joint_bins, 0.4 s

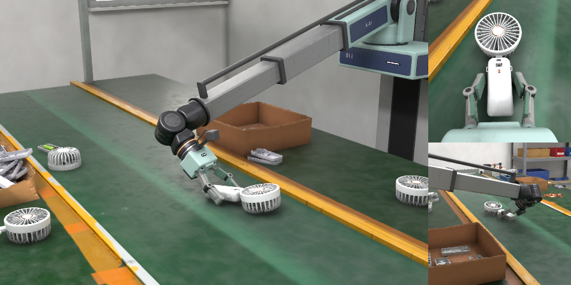R joints -11 76 278 275 51 -89 72, 950 348 18, -29 74 -61, 93 37 1, 59. Torso joints 669. Camera 1655 1448 558, -50 -82 -30, -85 52 -1

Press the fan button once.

121 140 120 120 89 136 142 157 128
